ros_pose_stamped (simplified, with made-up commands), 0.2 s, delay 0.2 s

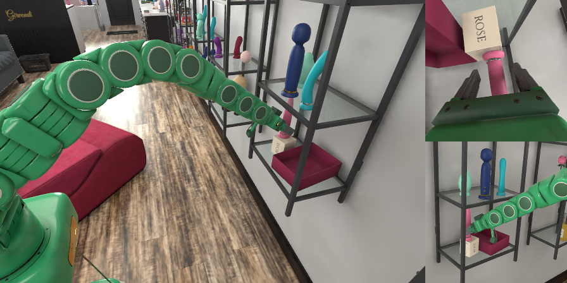R 968 186 912, 79 13 -60, -15 99 1, 74. Camera 410 -482 1416, 29 77 -57, 93 -36 0
pose: {position: {x: 0.9676, y: 0.1860, z: 0.9121}, orientation: {x: -0.066, y: 0.891, z: 0.038, w: 0.448}}
gripper: {position: 0.0740}

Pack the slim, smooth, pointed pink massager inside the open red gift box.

pose: {position: {x: 0.9790, y: 0.1903, z: 0.9084}, orientation: {x: -0.066, y: 0.891, z: 0.038, w: 0.448}}
gripper: {position: 0.0710}
